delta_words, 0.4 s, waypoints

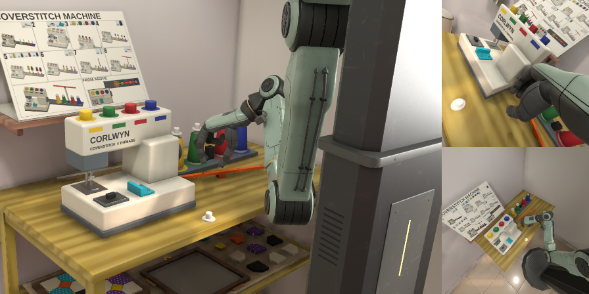R 8 483 1362, -14 99 5, -96 -15 23, 31, tips 19 31 149, 31 81 150, 9 81 150, -13 49 79. Base. Camera 615, 2 31 95, 100 -6 0

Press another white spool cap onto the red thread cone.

R right 1 down 77 near 113 tipnear 1 ccw 19 tipright 2 close 1t500500500i500500500m500500500r500500500 B500500500
